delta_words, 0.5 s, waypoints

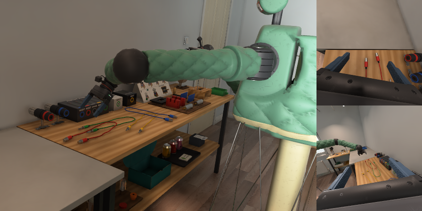R 202 202 1976, -75 7 -65, -66 -6 75, 110. L -285 442 1356, -51 75 -42, -69 -6 72, 110. Camera 607, 3 28 96, 100 -9 0

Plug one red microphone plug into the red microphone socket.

R right 0 tipaway 0 L left 1 near 6 tipnear 1 cw 1
